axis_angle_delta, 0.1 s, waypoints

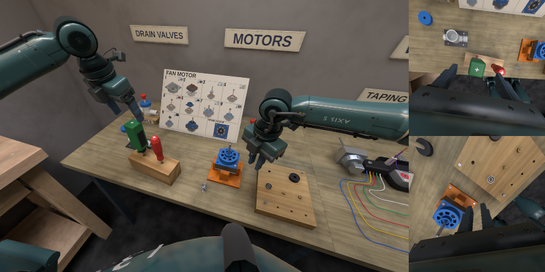R 441 -93 133, 1 0 -100, -74 -67 0, 18. L 461 311 261, 20 -6 -98, -28 -96 0, 85. Base. Head 10 41. Camera 112 14 516, 74 13 -66, 17 -99 0

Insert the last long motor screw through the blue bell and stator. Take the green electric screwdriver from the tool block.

right position: -4.2 -2.4 -1.9; rotation: -0.20 0.88 0.44 0.9
left position: 0.0 -0.1 0.0; rotation: 0.16 0.60 0.78 0.5
base: 0.0 0.0 0.0
head: -0.2 0.0
